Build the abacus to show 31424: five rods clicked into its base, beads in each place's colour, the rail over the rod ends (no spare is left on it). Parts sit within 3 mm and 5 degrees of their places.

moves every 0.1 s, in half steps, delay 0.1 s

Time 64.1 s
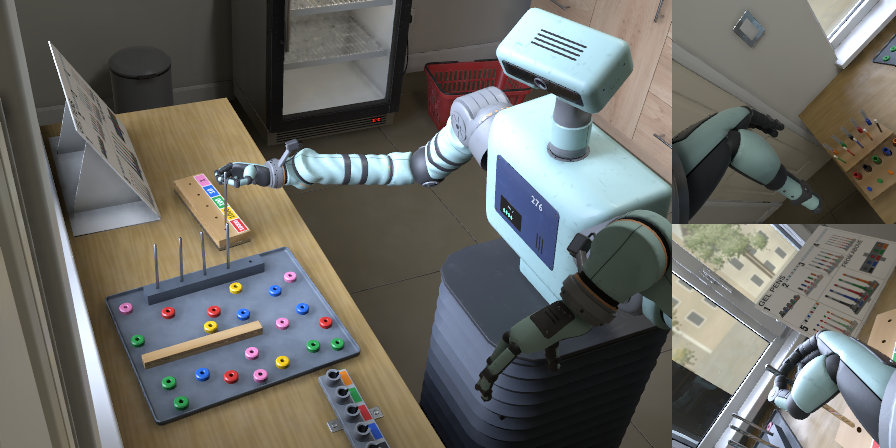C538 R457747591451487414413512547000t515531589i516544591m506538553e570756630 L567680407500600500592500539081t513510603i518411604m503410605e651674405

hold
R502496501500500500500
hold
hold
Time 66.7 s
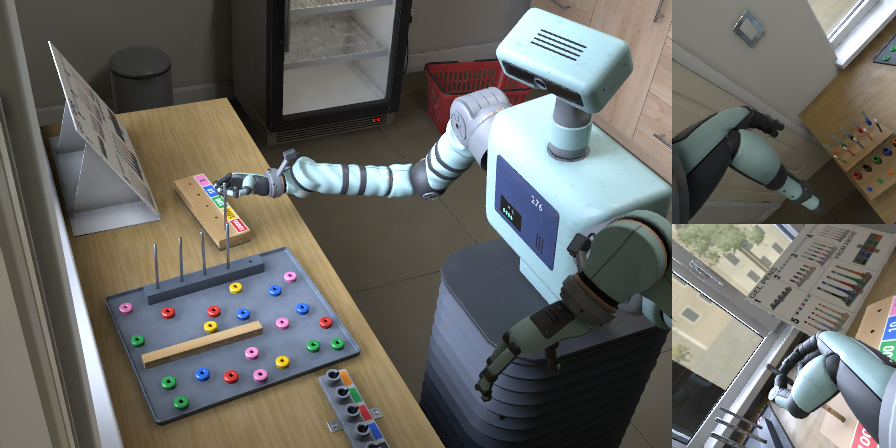C538 R456755591452489413413513547000t515532589i516544591m506538553e571761624 L567680407500600500592500539081t513510603i518411604m503410605e651674405

R502510501t504519488
R502514501
R500516500
R499514502
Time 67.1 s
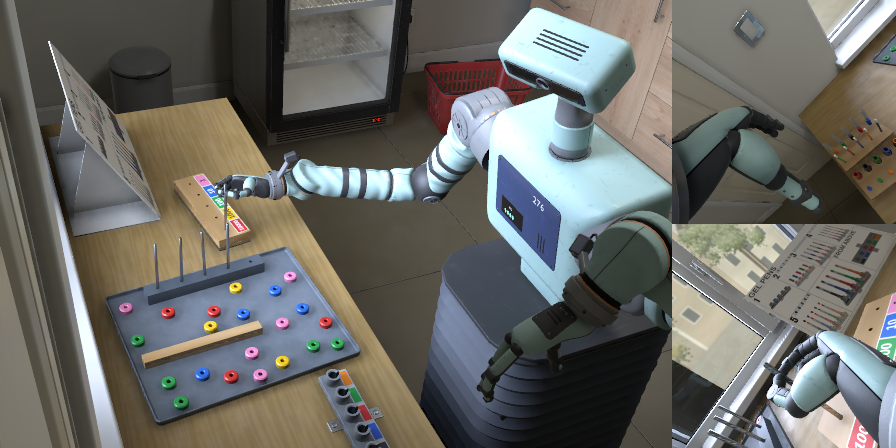C538 R457756591452488413413512547000t516532589i516543591m506538553e571762622 L567680407500600500592500539081t513510603i518411604m503410605e651674405

hold
hold
R499508502t501511494i502490493
R499504502t500500499i500499500
R499502502t500499500i500501500
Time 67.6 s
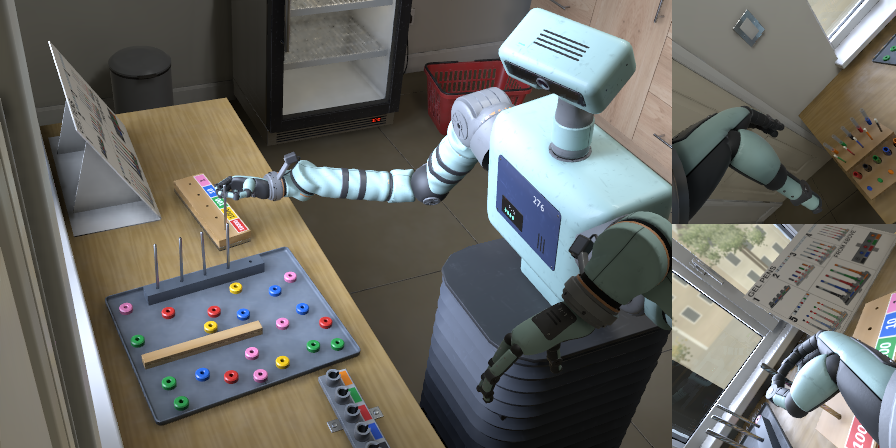C538 R457756591452489413413512547000t517531590i516543591m506538553e571762621 L567681407500600500592500539081t513510603i518411604m503410605e651674406

R500498500t500499500i500502500
R502494501t500499500i500502500
R503492503t500498499i500503500
R510492515t498492500i499511500m500499503
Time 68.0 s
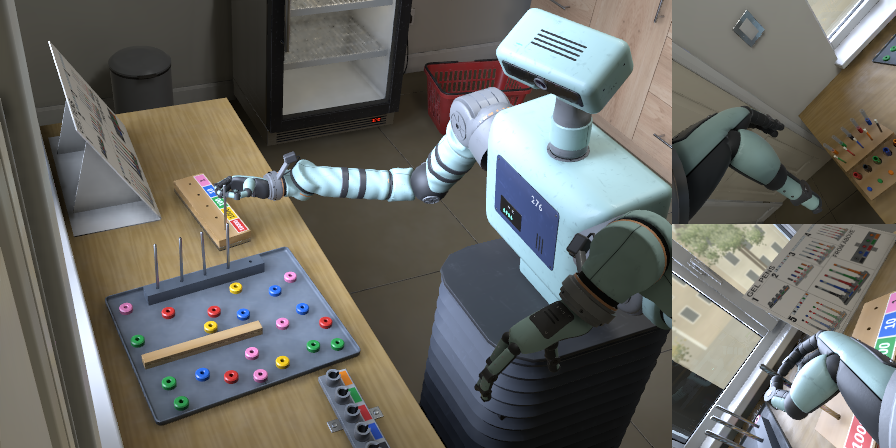C538 R456756591452489413413513547001t517528591i516545591m506538553e571762622 L567680407500600500592500539081t513510603i518411604m503410605e651674406

R523492527t497490500m500499506
R545486517501500504500t497495500i498508500m500499506
R562480495502498507500t499501500m500500505
R553476459502498509500m500500504
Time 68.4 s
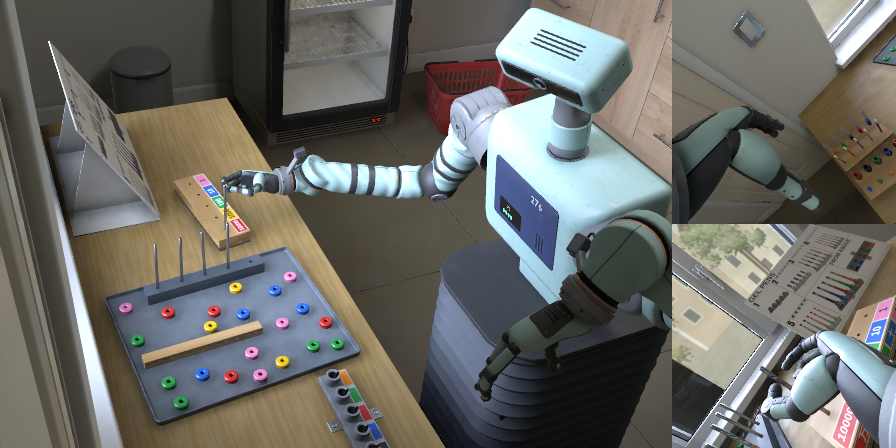C538 R463754594452488413412511547013t515520590i515555591m506536559e576762624 L567680407500600500592500539081t513510603i518411604m503410605e651674405

R531476428501496511500t500502500
R503480418503496511500
R483484422503498511500
R479490444502498509500
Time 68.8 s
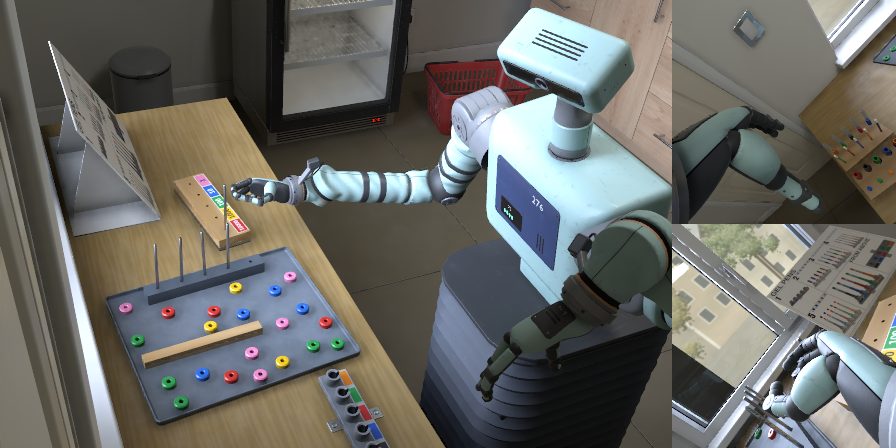C538 R468750581454487412411504546010t515523590i514556591m506536562e580763623 L567680407500600500592500539081t513510603i518411604m503410605e651674406

R483494466501498504500
R492496485
hold
hold
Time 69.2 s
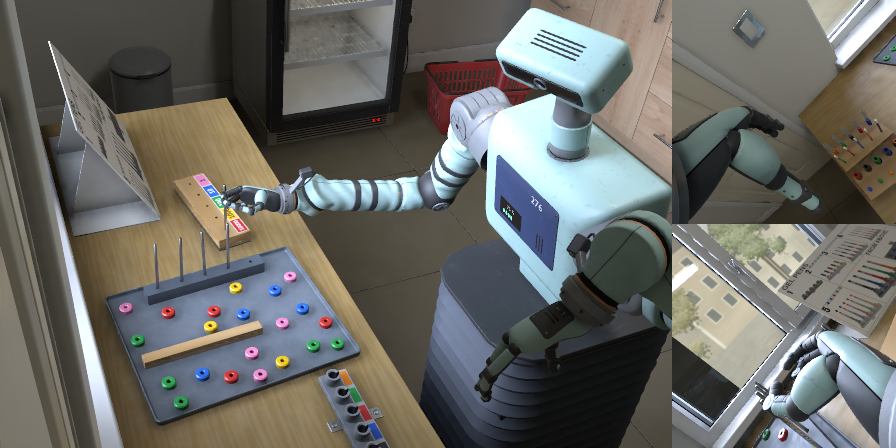C538 R464749572455486412411500545010t515523590i514556591m506536562e575764619 L567680407500600500592500539081t513510603i518411604m503410605e651674405

hold
R498510487
R496524470
R493528459
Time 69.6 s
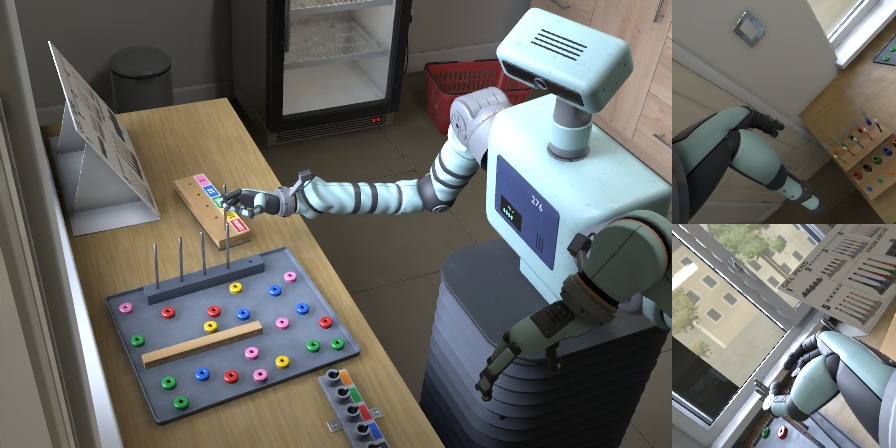C538 R464751571456486412411500545010t515523590i514556591m506536562e575765617 L567680407500600500592500539081t513510603i518411604m503410605e651674406

R492526454
R491516460
R491506473
R495500488
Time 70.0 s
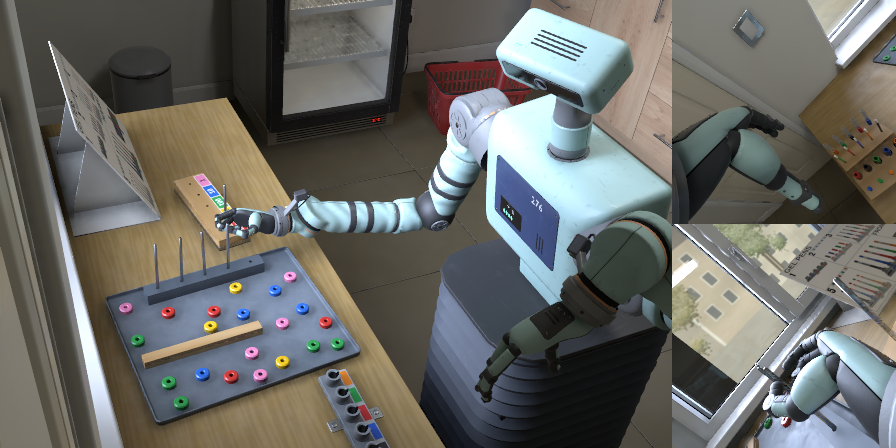C538 R462756562456486412411500545010t515523590i514556591m506536562e573769606 L567680407500600500592500539081t513510603i518411604m503410605e651674405

hold
hold
Rt500502500i500497500
Rt500504500i501495500
Rt500504500
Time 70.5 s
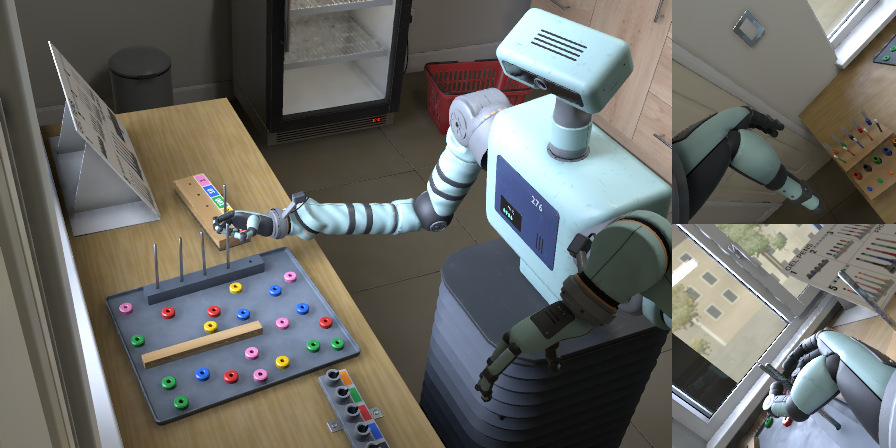C538 R461756560455486412411500545010t515523590i514555591m506536562e572769605 L567680407500600500592500539081t513510603i518411604m503410605e651675405

Rt500503500i501495500
Rt500502500i500495500
Rt500502500i500495500
Rt500502500i501495500
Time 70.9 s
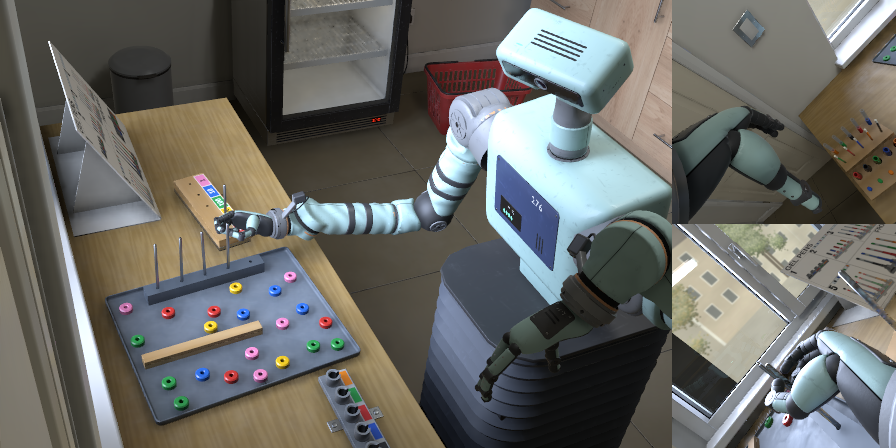C538 R461756560455486412411500545003t515527591i515549592m506536562e572769605 L567680407500600500592500539081t513510603i518411604m503410605e651674405

Rt500503500i501495500
Rt500504500
Rt500501499i500499499
Rt501505497i501495497m500500499
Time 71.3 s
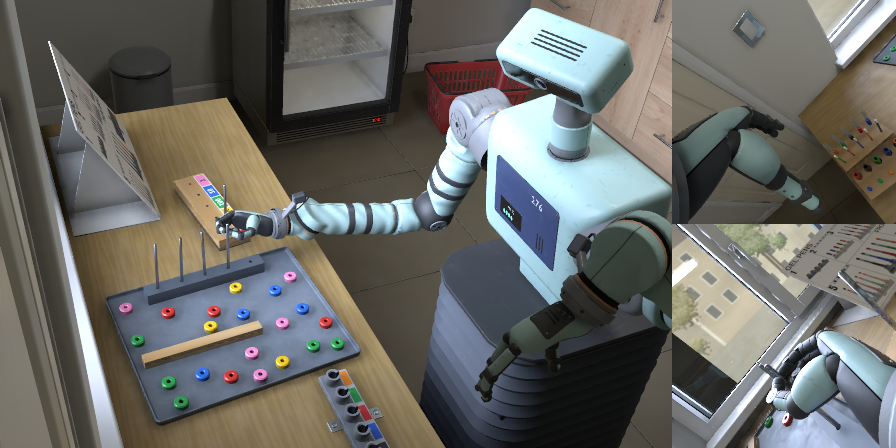C538 R461756560455486412411500545000t515529591i516545592m506536562e572769605 L567680407500600500592500539081t513510603i518411604m503410605e651674405

Rt501509495i502492494m500500497
R500494500t501510495i502491494
R500476500t501510495i502490494m500500497e492494514
R501452504499498502500m500500497e493496509
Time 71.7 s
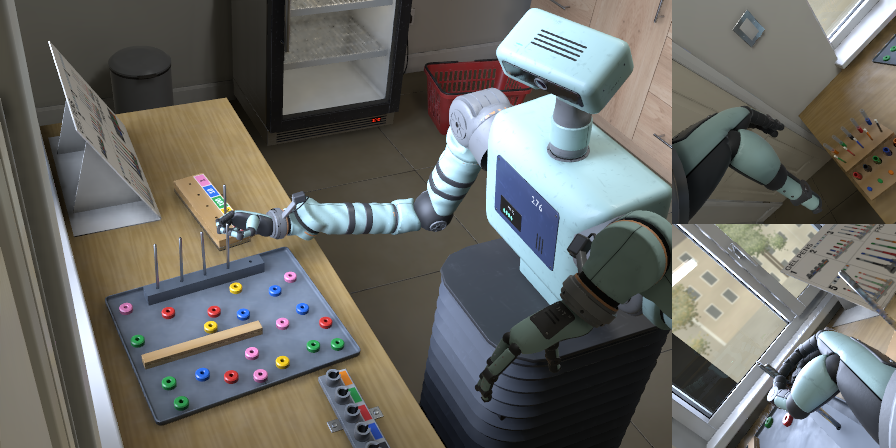C538 R461756560455486412411500545000t515531590i516543591m506537560e572769606 L567680407500600500592500539081t513510603i518411604m503410605e651674405

R503434518e495500495
R505426533498496499500m500500497e495498505
R508436560498490501500e491478560
R513454587498486501500e496458603
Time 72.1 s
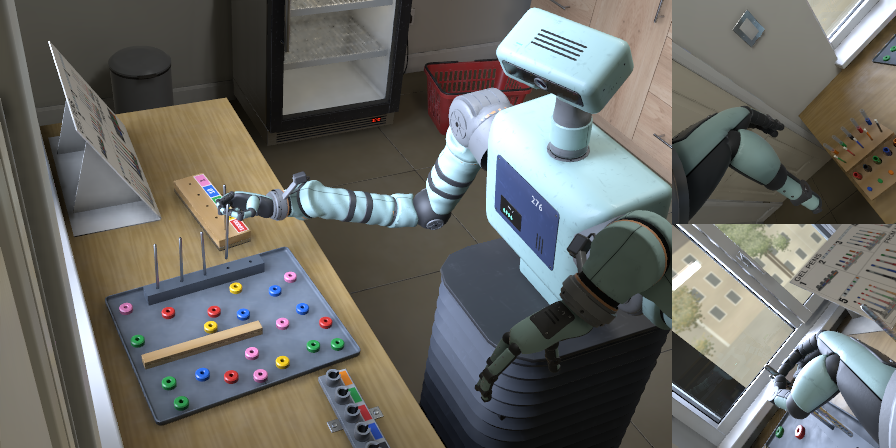C538 R462744563457486411410500543000t515531590i516543591m506537557e571768607 L567680407500600500592500539081t513510603i518411604m503410605e651674405

R515474600498484501500m500500498e506462581
R512486603498484501500e508480538
R500498602495482503500
R481510596495480503500m500501499
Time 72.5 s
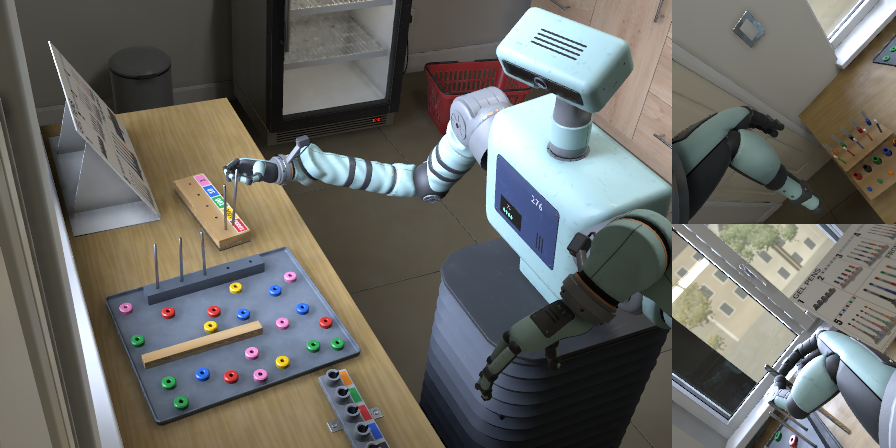C538 R464738581466485407406500534000t515531590i516543591m506537554e572761623 L567680407500600500592500539081t513510603i518411604m503410605e651674405

R454524574495478503500
R436534548495480503500
R443530523498486501500
R460520507500492500500
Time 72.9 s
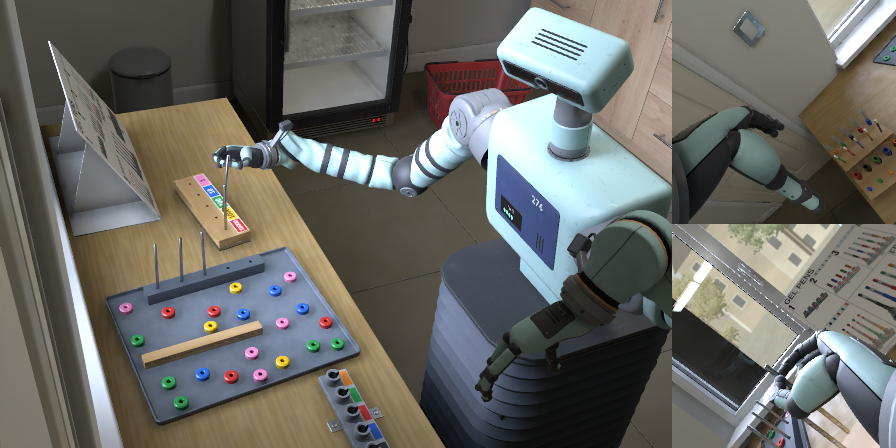C538 R458742599482481404402499519000t515531590i516543591m506538553e557758622 L567680407500600500592500539081t513510603i518411604m503410605e651674405

R481508501
hold
hold
hold
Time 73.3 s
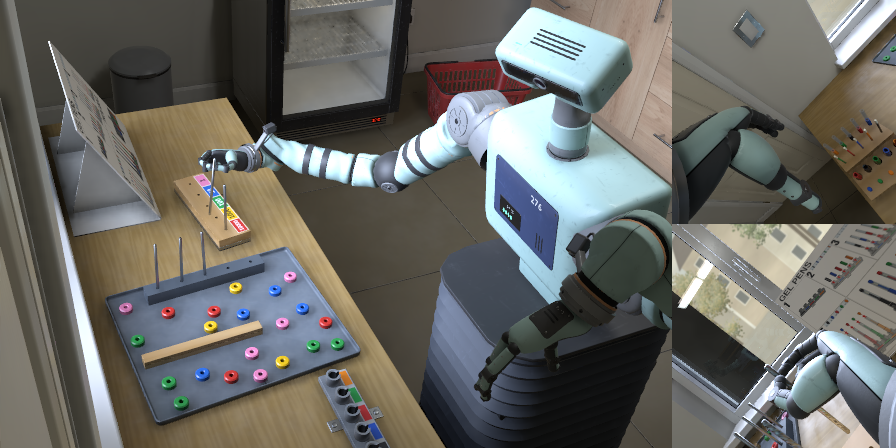C538 R450746601487480403401498513000t515531590i516543592m506538553e550755621 L567680407500600500592500539081t513510603i518411604m503410605e651675405

hold
hold
R502498501
R502498501
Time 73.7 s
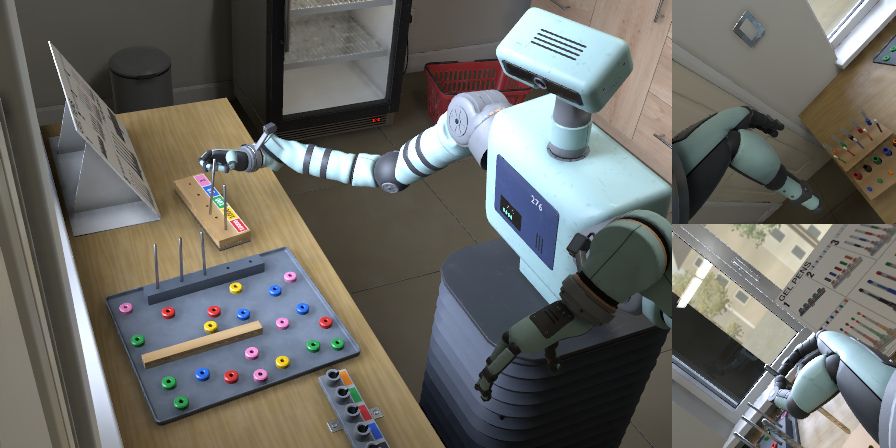C538 R450746601487480403401499514000t515531590i516543592m506538553e550755621 L567680407500600500592500539081t513510603i518411604m503410605e651674405

hold
hold
R502500501503500497500
R502502501506500493500
R503502503511500491500
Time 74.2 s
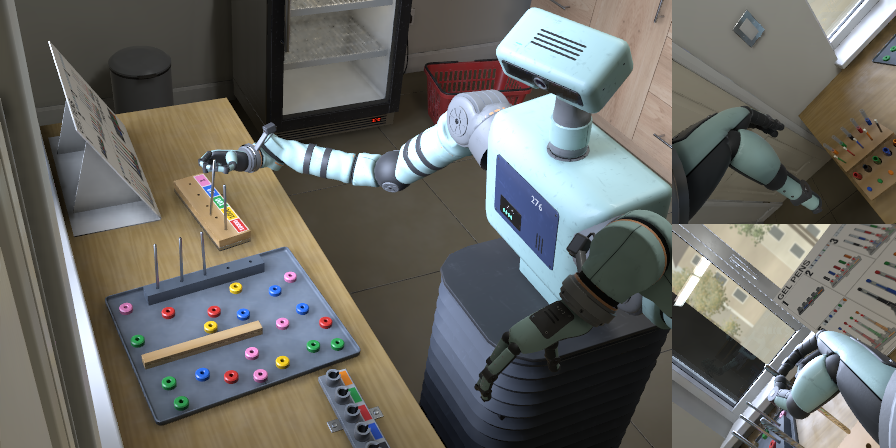C538 R450747601486482403401500514000t515531590i516543592m506538553e550755621 L567680407500600500592500539081t513510603i518411604m503410605e651674405

R505502504513500489500
R505500504510500493500
R503500503507500496500
hold
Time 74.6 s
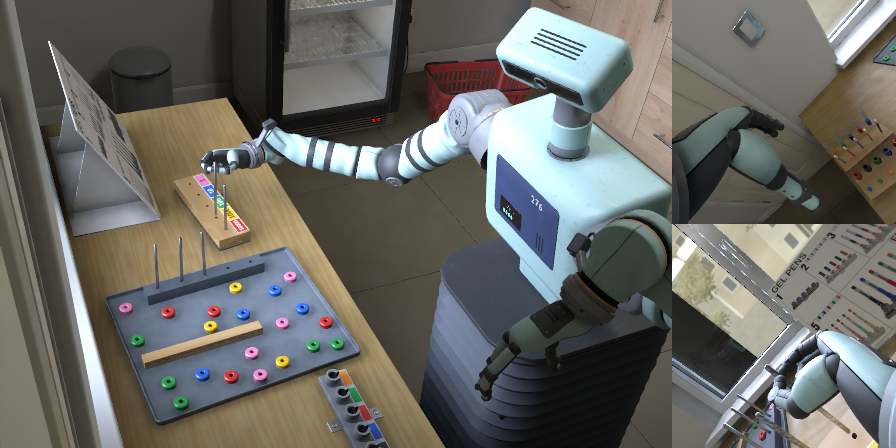C538 R451748601486491401401505514000t515531590i516543592m506538553e552753625 L567680407500600500592500539081t513510603i518411604m503410605e651674405

R502498501501500498500
hold
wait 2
R502496501
R502494501
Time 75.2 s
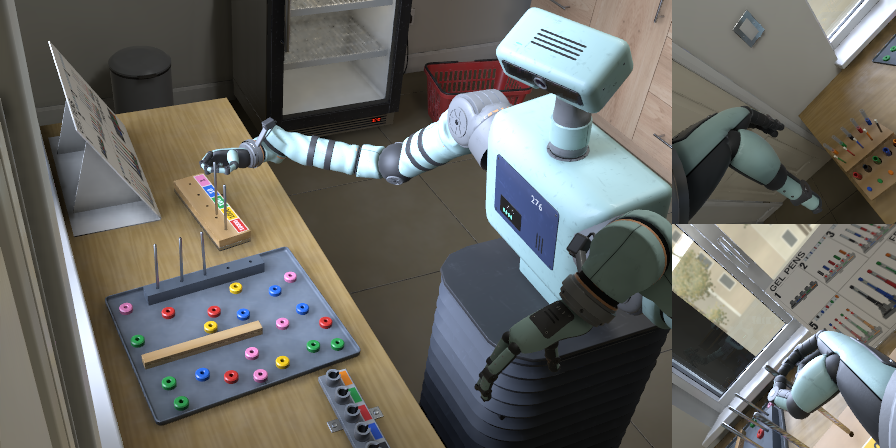C538 R451748601485492401401507514000t515531590i516543592m506538553e552752626 L567680407500600500592500539081t513510603i518411604m503410605e651674405

hold
R504496501
hold
hold
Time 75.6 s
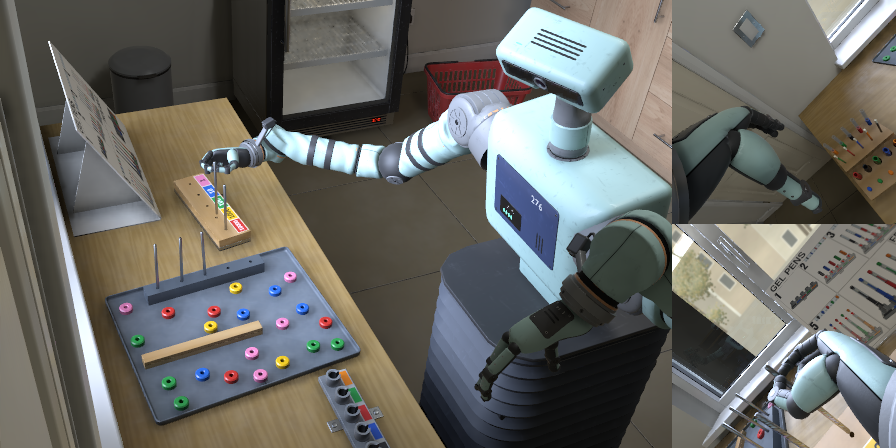C538 R451748601485492401401507514000t515531590i516543592m506538553e552752626 L567680407500600500592500539081t513510603i518411604m503410605e651674405

hold
R502498499
R501502498
R501506498
R501506498
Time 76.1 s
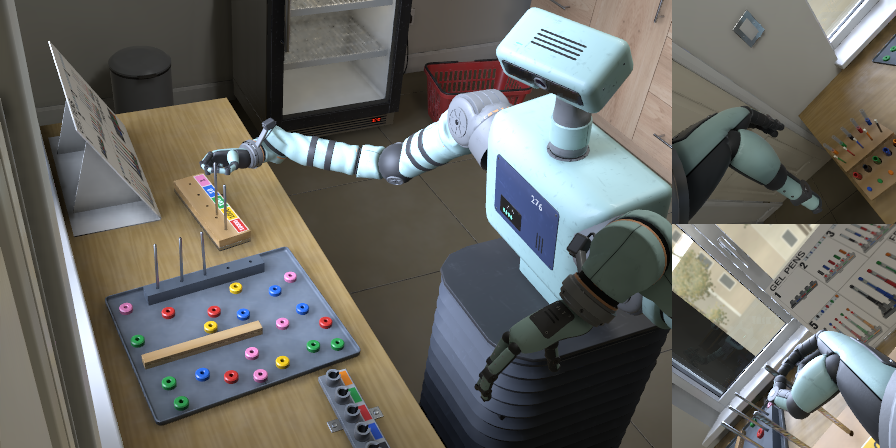C538 R451749601485492401401506514000t515531590i516543592m506538553e552753626 L567680407500600500592500539081t513510603i518411604m503410605e651674405

R500504500
R500504500
R500506500
R502506501t502509496i502490493
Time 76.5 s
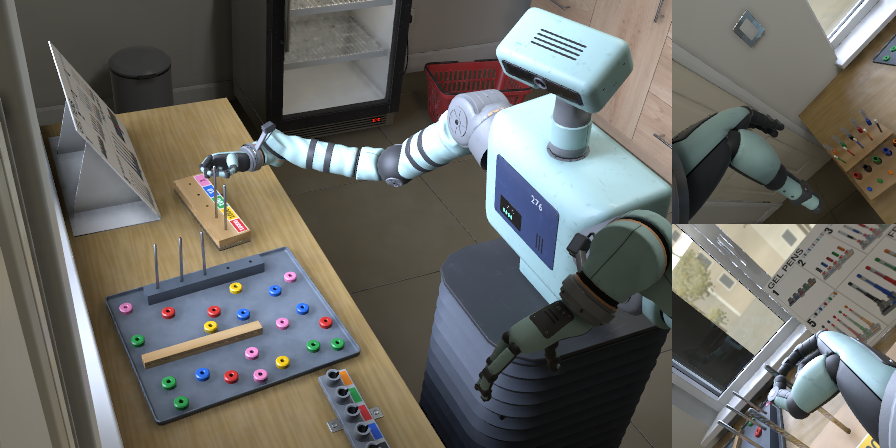C538 R451751601485492401401507514000t515531590i516543592m506538553e552753625 L567680407500600500592500539081t513510603i518411604m503410605e651674405

R502506501
R502508501
R502508501
R502506501
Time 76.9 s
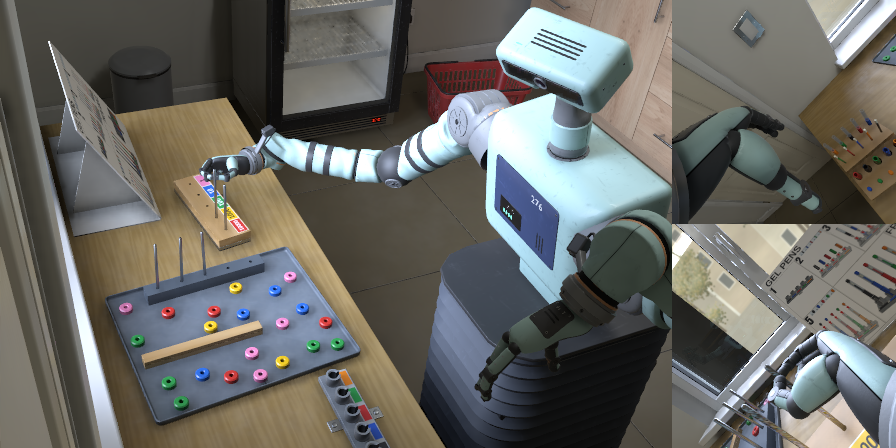C538 R451753601485492401401506514000t515531590i516543592m506538553e551753624 L567680407500600500592500539081t513510603i518411604m503410605e651674405

R502504501
hold
hold
hold
Rt503515492i504485488
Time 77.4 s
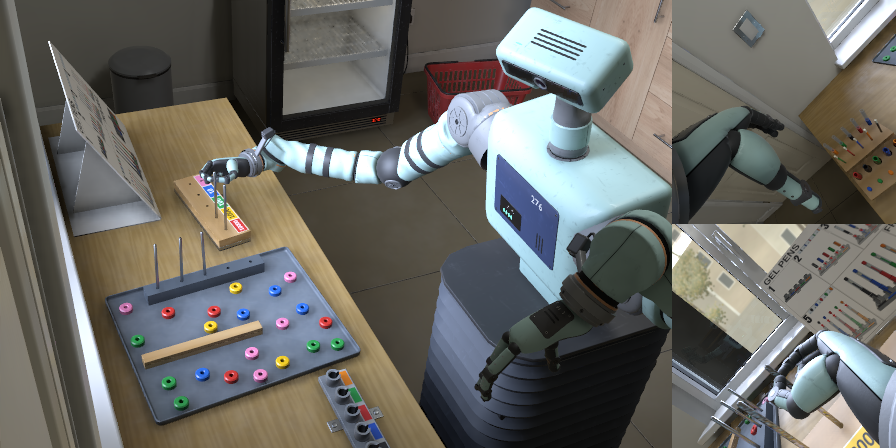C538 R451754601485492401401506514000t515531590i516543592m506538553e551754623 L567680407500600500592500539081t513510603i518411604m503410605e651674405

R502498501t504520488i505481483
R502502501t504520487
R502508501t504520487i505480482
R502510499
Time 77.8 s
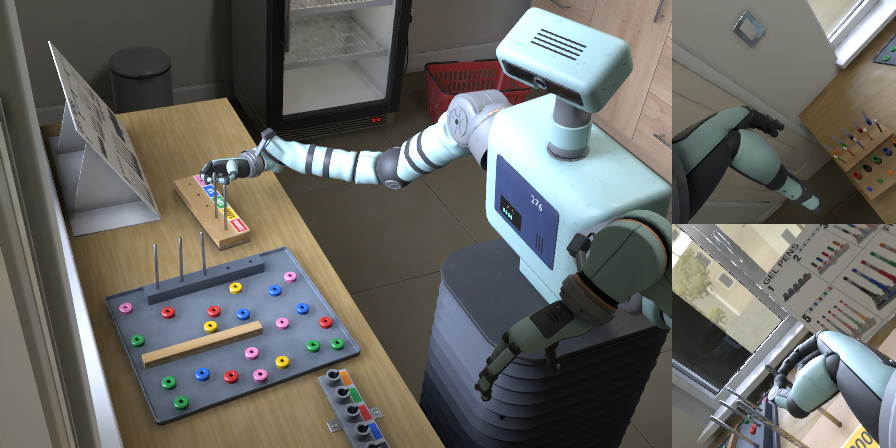C538 R451755601485492401401506514000t515532590i516543592m506538553e551754623 L567680407500600500592500539081t513510603i518411604m503410605e651674405

R502514499
R502516501
R501518502
R501518502t502521485i505481483
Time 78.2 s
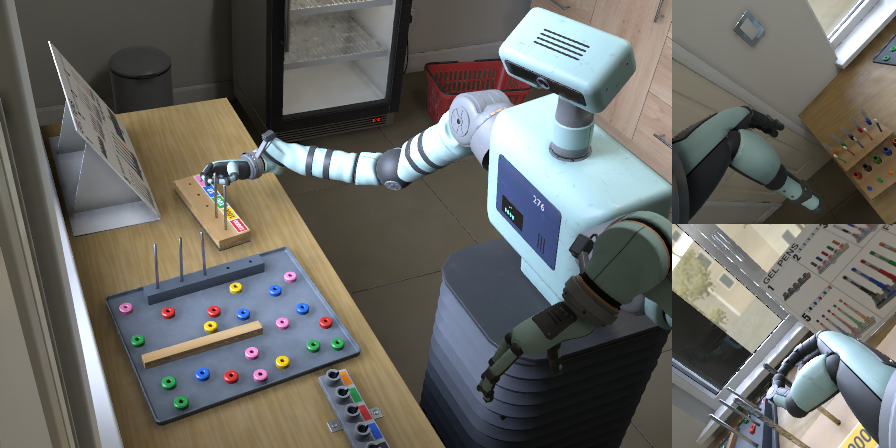C538 R451756601485492401401506514000t517532590i516543592m506538553e550754622 L567680407500600500592500539081t513510603i518411604m503410605e651674406

hold
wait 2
R501512502t499512494i502489493
R501510502t500499500i500499500
R500506500i500501500
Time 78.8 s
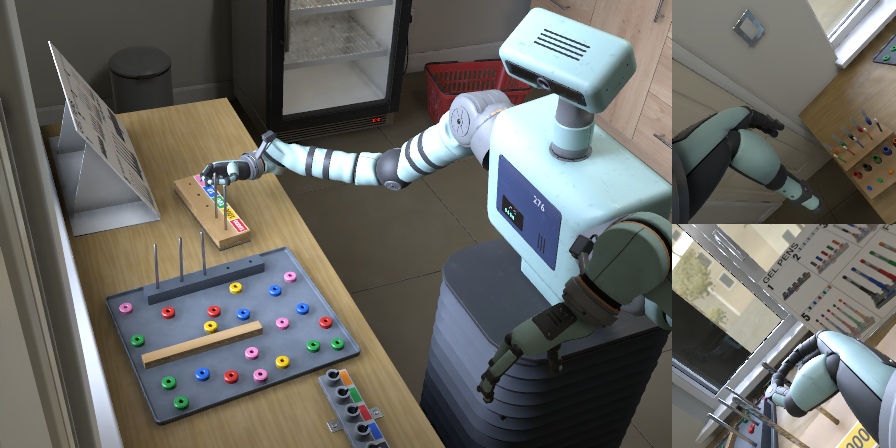C538 R451756601485492401401506514000t518531590i516543592m506538553e550754622 L567681407500600500592500539081t513510603i518411604m503410605e651674406

R500500500t500498500i500501500
R502494499t499498500i500502500
R504490501t499498500i499503500
R507490521t498491500i499512499m500499503
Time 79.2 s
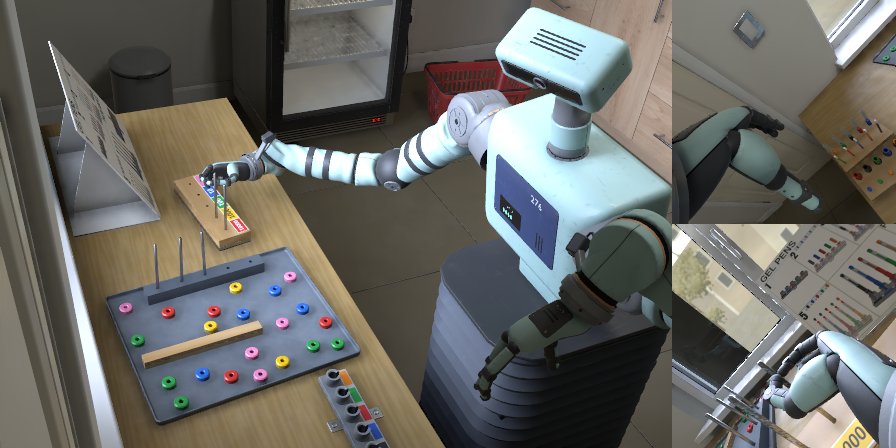C538 R451757601485492401401507514000t519529590i516545592m506538553e551754622 L567680407500600500592500539081t513510603i518411604m503410605e651674406

R509486540t497491501i499511499m500499506
R519458535499504502500t497495500i499508500m500499506
R531426515499510502500t498500500m499500505
R537412486499512504500m499500504
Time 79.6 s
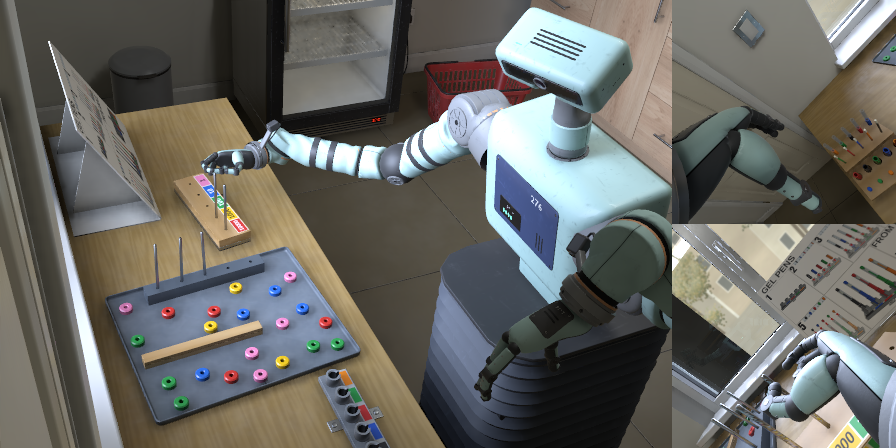C538 R453751607483492402402506517012t516521591i515556592m506536559e553753626 L567680407500600500592500539081t513510603i518411604m503410605e651674405

R539416457497512503500
R539434430497512503500t499501500
R535456412496514505500
R525476403496514505500i500499500
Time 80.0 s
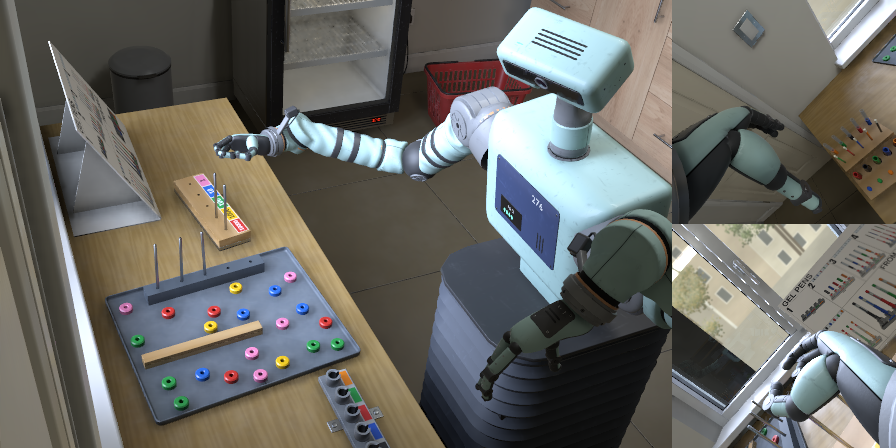C538 R461735596473491404404504526011t515523591i514556592m505536562e566754632 L567680407500600500592500539081t513510603i518411604m503410605e651674406

R516492401497512503500
R502516405496514505500
R487536413496514505500
R470550429498514506500
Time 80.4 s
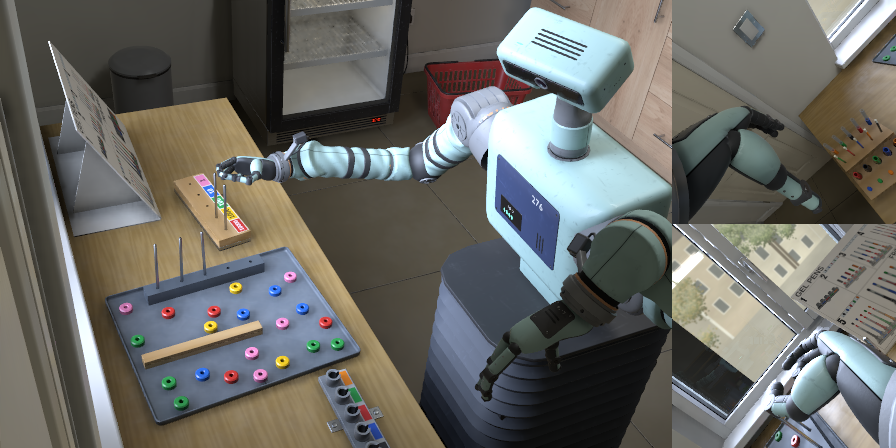C538 R462736575463488408407502537010t514523591i514556592m505536562e568755632 L567680407500600500592500539081t513510603i518411604m503410605e651674406

R458560449499512504500
R463552471499508502500
R474538488500506500500
R488520499
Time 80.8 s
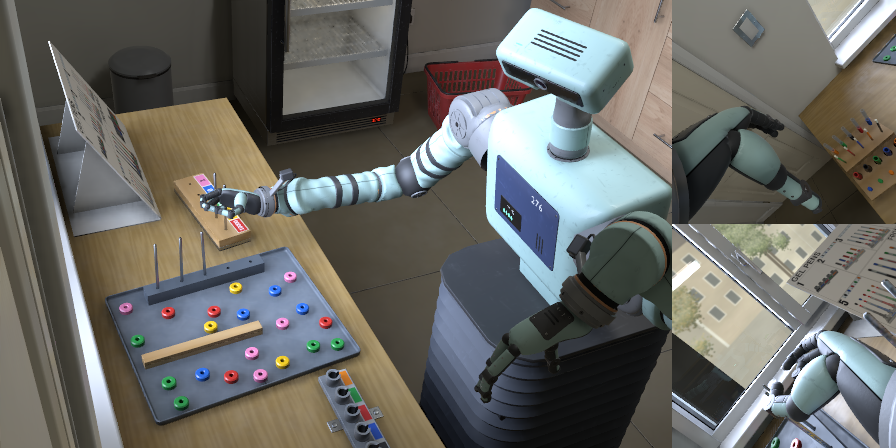C538 R454748565457485411410500543010t514523591i514556592m505536562e561759623 L567680407500600500592500539081t513510603i518411604m503410605e651674405

hold
hold
hold
hold
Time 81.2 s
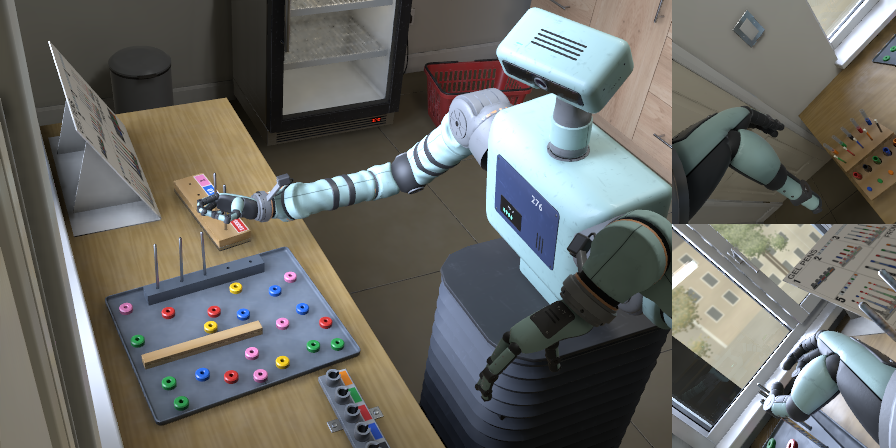C538 R453749565456486411410500544010t514523591i514556592m505536562e559757624 L567680407500600500592500539081t513510603i518411604m503410605e651674405

hold
R501498502
R501498502
R501498502
hold
